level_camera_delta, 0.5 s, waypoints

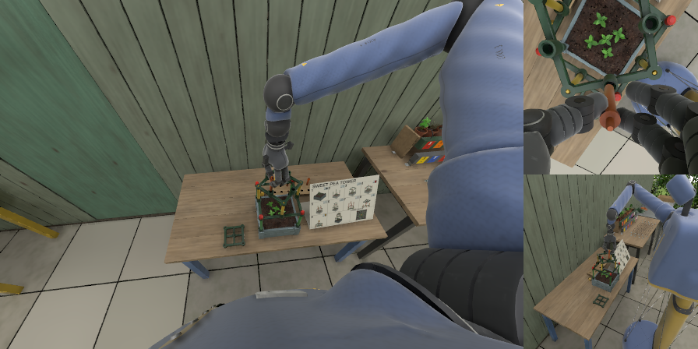R 47 565 460, 0 100 1, 58 1 -82, 10, tips 0 -14 177, 15 24 178, -15 12 179. Base. Camera 1037, 0 76 65, 100 0 0

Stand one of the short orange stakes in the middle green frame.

R500503502499500500490t500510496i500501500m500485493 B500500500
